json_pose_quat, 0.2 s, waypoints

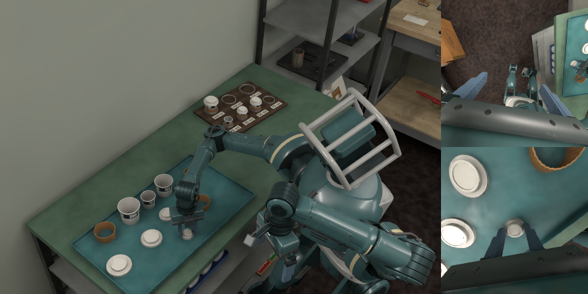R 416 -276 25, 0 0 -100, -98 18 0, 40. L 377 176 428, 0 0 -100, 0 -100 0, 110. Base. Camera 820 736 1422, -34 -66 -67, -90 44 2
{"right": {"position": [0.416, -0.276, 0.025], "rotation": [0.001, -0.640, 0.768, 0.001], "gripper": 0.040}, "left": {"position": [0.377, 0.176, 0.428], "rotation": [0.000, 1.000, 0.000, 0.001], "gripper": 0.110}, "base": [0.000, 0.000, 0.000]}

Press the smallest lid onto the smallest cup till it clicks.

{"right": {"rotation": [0.000, -0.644, 0.765, -0.002], "gripper": 0.027}, "left": {"position": [0.378, 0.176, 0.429]}}
